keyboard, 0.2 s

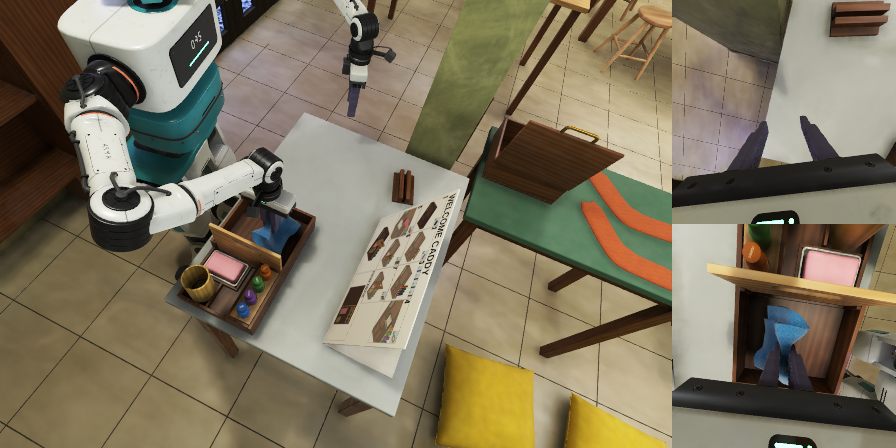R -92 862 498, 0 100 0, -91 0 41, 13. L 131 786 921, 0 100 0, -3 0 -100, 60. Base. Camera 935, 9 86 51, 99 -10 0

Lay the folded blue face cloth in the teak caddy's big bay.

R> a13 f14 w5 x5
